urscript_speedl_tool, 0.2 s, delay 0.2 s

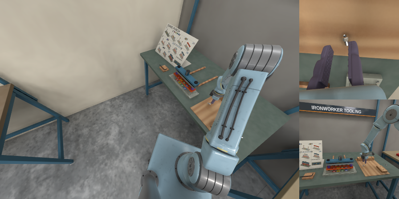R 481 645 398, 10 99 -10, -71 0 -70, 26. Camera 700, 0 84 54, 100 0 0

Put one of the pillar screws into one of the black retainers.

speedl(in_tool([0.001, 0.000, 0.004, 0.00, 0.00, -0.01]), a=5)
rq_move(153)
